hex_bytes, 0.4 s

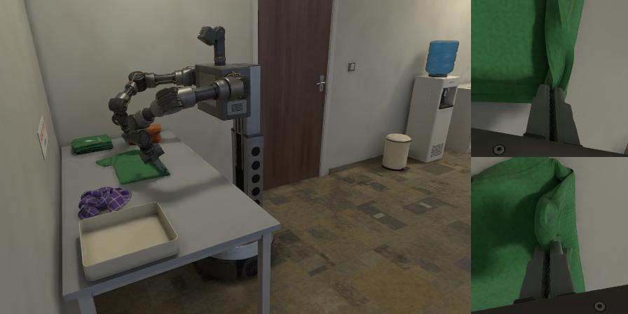R -592 613 1820, 44 89 12, 79 -44 42, 4. L -403 628 1516, 31 89 33, 82 -43 37, 3. Base. Camera 1454, -1 36 93, 100 2 0

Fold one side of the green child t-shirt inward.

81973C8E2738800809F1A7EA78E87875280E7EBF1E800800800
